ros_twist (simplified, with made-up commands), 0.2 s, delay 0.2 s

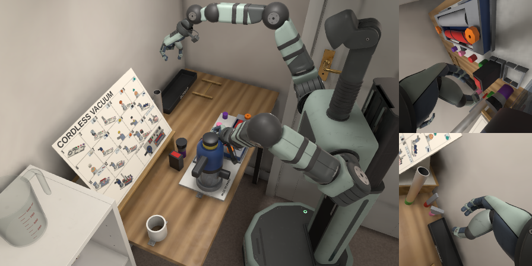R 586 -419 319, -1 -1 -100, 100 0 -1, 40, tips 12 13 104, 20 66 105, 5 65 105, -8 34 55. L 446 -158 112, 82 -25 -52, 42 87 24, 42, tips 12 -12 104, 20 -66 105, 5 -66 105, -9 -34 55. Base. Camera 489 776 1092, -1 -70 -71, -100 1 0

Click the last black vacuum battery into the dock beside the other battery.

right_twist: {linear: {x: 0.003, y: 0.009, z: 0.001}, angular: {x: -0.02, y: 0.00, z: 0.04}}
right_gripper: {position: 0.041}
right_thumb: {thumb_x: 0.006, thumb_y: -0.007, thumb_z: 0.001}
right_index: {index_x: 0.001, index_y: 0.008, index_z: 0.001}
right_middle: {middle_x: -0.004, middle_y: 0.007, middle_z: -0.002}
right_ring: {ring_x: 0.000, ring_y: 0.000, ring_z: 0.000}
left_twist: {linear: {x: 0.001, y: 0.000, z: 0.021}, angular: {x: 0.00, y: 0.03, z: 0.02}}
left_gripper: {position: 0.042}
left_thumb: {thumb_x: 0.000, thumb_y: 0.000, thumb_z: 0.000}
left_index: {index_x: 0.000, index_y: 0.000, index_z: 0.000}
left_middle: {middle_x: 0.000, middle_y: 0.000, middle_z: 0.000}
left_ring: {ring_x: 0.000, ring_y: 0.000, ring_z: 0.000}
cmd_vel: {linear: {x: 0.000, y: 0.000}, angular: {z: 0.00}}
